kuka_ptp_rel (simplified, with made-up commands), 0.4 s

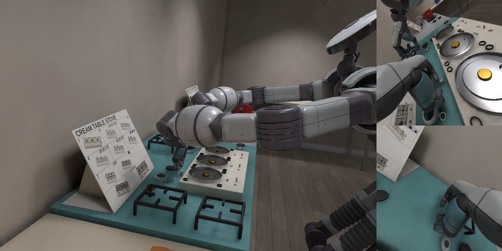R joints 104 32 -84 90 47 -69 60, 864 -49 73, -2 -1 -100, 100 7 -2, 11, tips 24 36 133, 26 80 135, 9 54 93. L joints 108 48 -93 83 118 -59 -65, 771 210 43, 0 0 -100, -5 100 0, 11, tips 24 -36 133, 26 -81 135, 9 -54 93. Torso joints 421. Base. Camera 480 1356 532, 22 -95 -24, -97 -24 8

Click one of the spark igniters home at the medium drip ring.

R: PTP_REL {A1 0.56, A2 4.45, A3 1.04, A4 -7.53, A5 5.02, A6 5.68, A7 -9.25}
L: PTP_REL {A1 -0.34, A2 -1.83, A3 -0.11, A4 -0.77, A5 0.25, A6 -0.10, A7 -1.53}
L: GRIP(11.1)
SET_torso({t1 -0.8})
